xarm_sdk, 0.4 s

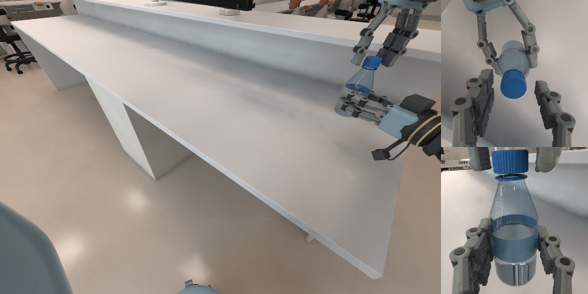R 660 82 130, 42 91 -1, 91 -42 0, 48. L 660 81 211, 0 0 -100, -71 70 -1, 50. Camera 135 55 343, 54 48 -69, 66 -75 0
right.set_servo_cartesian([659.5, 81.9, 129.6, 170.0, -89.2, 75.4])
right.set_gripper_position(393)
left.set_servo_cartesian([659.6, 81.4, 211.4, -179.7, 0.1, -134.8])
left.set_gripper_position(409)

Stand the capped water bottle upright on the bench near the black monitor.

right.set_servo_cartesian([659.3, 82.1, 130.0, 168.4, -89.2, 77.0])
right.set_gripper_position(289)
left.set_servo_cartesian([655.3, 83.9, 209.2, -179.6, -5.5, -88.3])
